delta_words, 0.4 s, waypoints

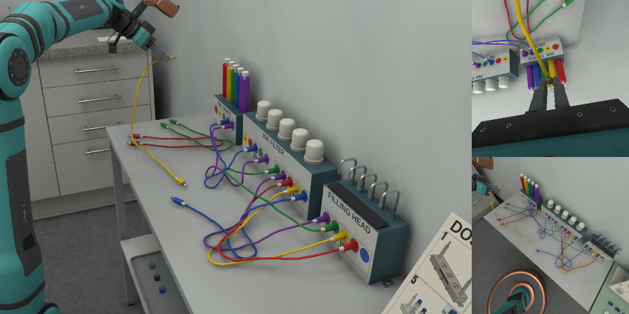R -210 436 1491, 66 70 28, -39 0 92, 13. Camera 710, 1 46 89, 100 -2 0

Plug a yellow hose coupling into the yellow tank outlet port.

R right 86 down 163 away 32 tipaway 0 close 13
